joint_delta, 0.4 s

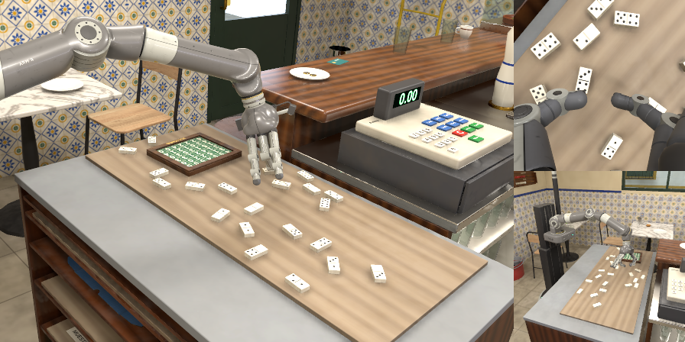R joints -17 71 -46 46 10 67 102, 878 -77 89, 25 -31 -92, -65 -76 8, 32, tips 0 -29 158, 30 124 157, 0 26 160, -30 124 157. Torso joints 827. Base. Camera 80 -1200 738, 49 75 -44, 85 -52 7

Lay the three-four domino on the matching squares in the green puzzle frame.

R530576488380495506548501t500500501i500500500m500500499r500500500 B500500500
